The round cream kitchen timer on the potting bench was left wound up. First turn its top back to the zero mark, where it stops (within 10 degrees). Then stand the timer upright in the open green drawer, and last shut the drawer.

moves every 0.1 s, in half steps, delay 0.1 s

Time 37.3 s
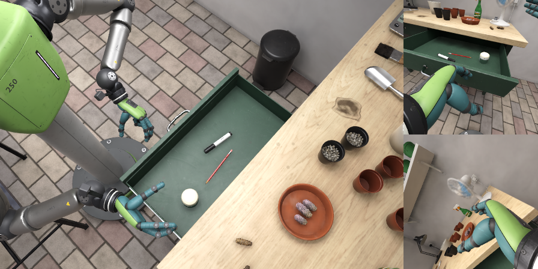C567 R475697281595491530530500405096t515490623i521601626m504603625r487604622l472603603e346736273 L435753354487574434402500519083t516502625i523404626m507404625r490460566l479461559e423712475

L507574497500506500500e493514490
L515554489e502514486
L517532488e504514485
L511514491e504508489
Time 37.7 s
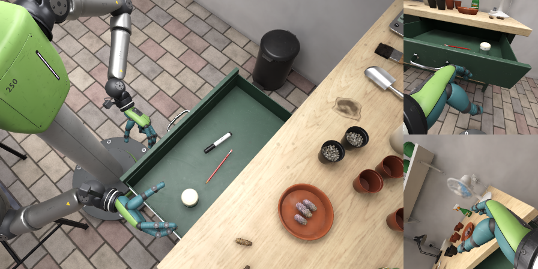C567 R475697281595491530530500405096t515490623i521601626m504603625r487604622l472603603e347736273 L436768352485573434403500522083t516502625i523404626m507404625r490460566l479461559e420715474

hold
L500502500
hold
L502500499
L507498492498500501500
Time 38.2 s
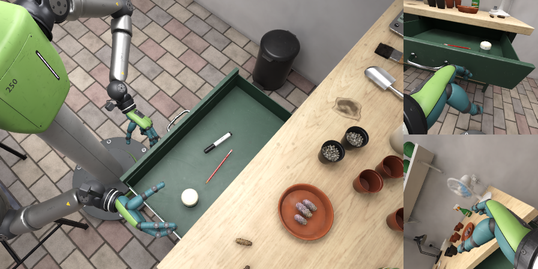C567 R475697281595491530530500405096t515490623i521601626m504603625r487604622l472603603e347736273 L437769352485574434402500522083t516502625i523404626m507404625r490460566l479461559e420716473

L515500484496498500500
L521500479496498500500
L525500478496498502500
L532500470494496501500
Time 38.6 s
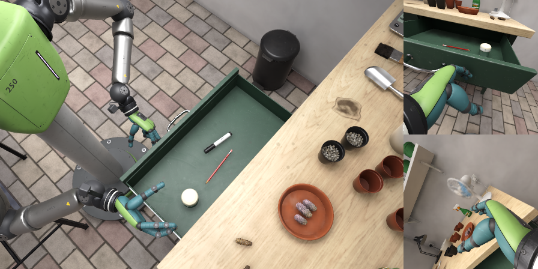C567 R475697281595491530530500405096t515490623i521601626m504603625r487604622l472603603e347736273 L440769349485572432402500521080t516502625i522408626m506405625r490460566l479461559e421717471

L543500458494496501500i502494499
L554502449492496502500i502491499m500495500e527518454
L561502441490496502500i503490498m500494500e531520448
L570500433487494501500i503488498e529524438
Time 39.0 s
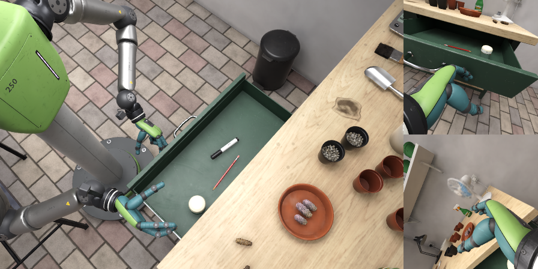C567 R474697281595491530530500405096t515490623i521601626m504603625r487604622l472603603e347736273 L449769340488568428401500517078t516502625i522411627m506407626r490460566l479461559e424721464

L577500427487492501500i503487497m500494499e528524432
L580500426487492501500i504486497m500494499e528522428
L582498425487492500500i504485497e527520424
L580498426485492500500i504484498
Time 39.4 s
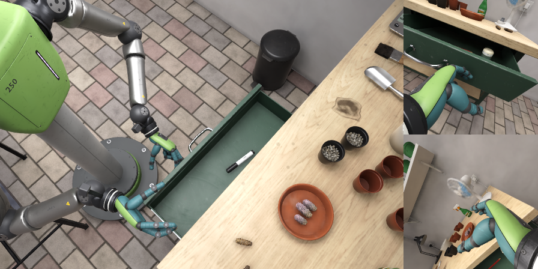C567 R474697281595491530530500405096t515490623i521601626m504603625r487604622l472603603e347736273 L464770325491561421401500511080t516502625i523410626m506404625r490460566l479461559e429726451

L581496428485492500500i504483497
L581496428487492500500i505482496
L581496428487492500500m500501501
L581496428487492500500i505481496m500502501e513506408
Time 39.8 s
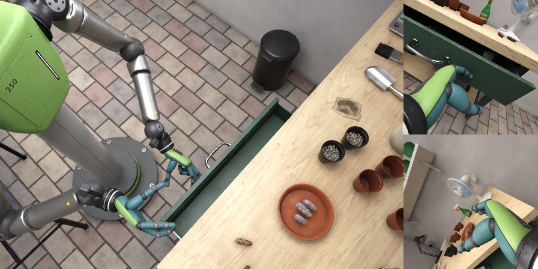C567 R475697281595491530530500405096t515490623i521601626m504603625r487604622l472603603e347736273 L479770310495553415400499506082t516502625i523409626m506401625r490460566l479461559e431730434

L581496428486490498500i505480495e510502401
L577494432488490497500i505479495m500502500e503500402
L569496440490492498500i505479495
L559496451490494498500i504481495
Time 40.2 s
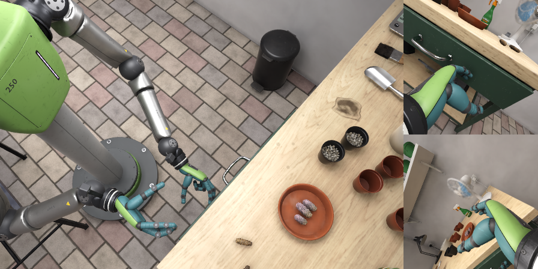C567 R475697281595491530530500405096t515490623i521601626m504603625r487604622l472603603e347736273 L495770295500544410400500500082t516502625i524406626m506404626r490460566l479461559e433731414

L548498460493494499500i503482495
L535498471496496500500
L526498479496496500500i502487496
L517498488i501489496
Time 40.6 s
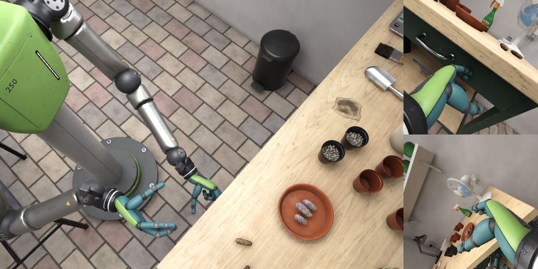C567 R475697281595491530530500405096t515490623i521601626m504603625r487604622l472603603e347736273 L503770287503540408400500497086t516502625i526397624m506404626r490460566l479461559e431730399

Li500495498
Li499499499
Li499501500
L500500500t500504500i499499500m500496500
L487500510t500509499i499495500m500491500
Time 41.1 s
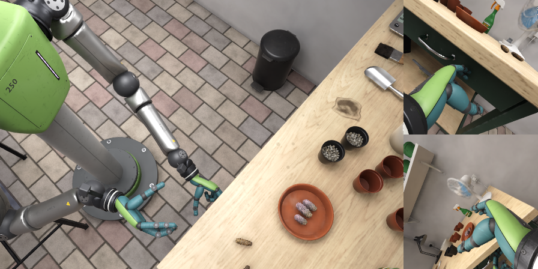C567 R475697281595491530530500405096t515490623i521601626m504603625r487604622l472603603e347736273 L504769286504539408400500496088t515502625i525393623m506404626r490460566l479461559e430730395

L474500525t500509498m500491499e499512547
L459500541i499501501e492518570
L446496551502502499500i499505502
L437488555511506499500m500499500
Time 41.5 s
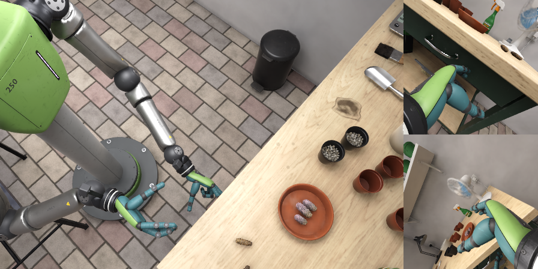C567 R475697281595491530530500405096t515490623i521601626m504603625r487604622l472603603e346736273 L499769291504539408400500496096t515511623i524389622m506395625r490460566l479461559e429732404

L434484557520510500500
L434480557526512499500
L439474554529512500500
L451472542527512501500e550456561
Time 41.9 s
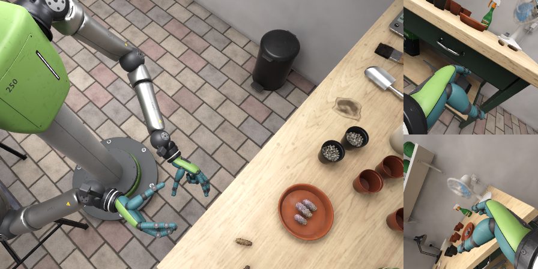C567 R475697281595491530530500405096t515490623i521601626m504603625r487604622l472603603e346736273 L485766304500551414400501501096t515512623i524394624m506394625r490460566l479461559e433731426

L462474533524512500500e545458541
L475478522519510498500e535468524
L486482513513506499500e524476513
L494490505
